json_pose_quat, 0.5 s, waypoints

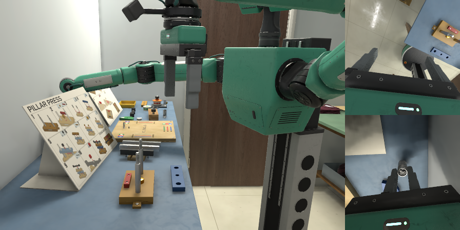R 779 -453 54, -1 0 -100, 96 -27 -1, 23. L 539 374 348, 0 0 -100, 0 -100 0, 110. Base. Camera 707 829 431, -31 -92 -24, -95 32 2
{"right": {"position": [0.779, -0.453, 0.054], "rotation": [0.003, -0.796, -0.605, 0.001], "gripper": 0.023}, "left": {"position": [0.539, 0.374, 0.348], "rotation": [0.001, 1.000, 0.000, -0.001], "gripper": 0.110}, "base": [0.000, 0.000, 0.000]}

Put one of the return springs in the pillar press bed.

{"right": {"position": [0.761, -0.450, 0.112], "rotation": [0.000, -0.797, -0.604, 0.005], "gripper": 0.000}, "left": {"rotation": [0.001, 1.000, 0.000, 0.000]}}
